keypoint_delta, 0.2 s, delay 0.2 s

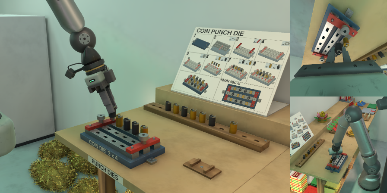R -100 296 838, 37 93 -6, 16 0 99, 22. Base. Camera 405, 0 29 96, 100 -1 0

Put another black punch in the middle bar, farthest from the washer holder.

R489525500503499521496499478 B500500500
